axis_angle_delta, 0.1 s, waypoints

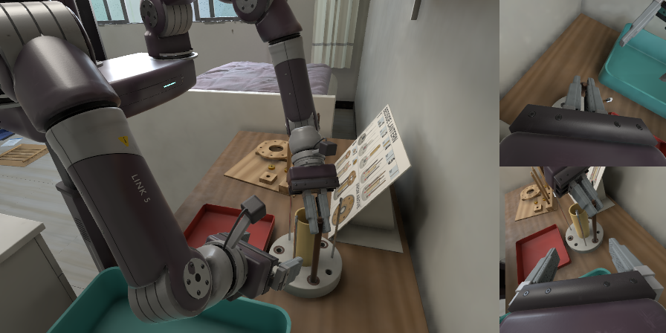R 508 -109 226, 5 82 -57, 100 -7 -1, 94. L 557 15 203, 45 -62 -64, -81 -58 0, 13. Base. Camera 666 -402 598, -46 72 -52, 86 51 -4

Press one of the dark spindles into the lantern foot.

right position: 0.0 0.0 0.0; rotation: -0.13 0.05 -0.99 0.8
left position: 0.0 -0.1 -0.9; rotation: 0.20 0.55 0.81 0.3; gripper: 0.0
base: 0.0 0.0 0.0
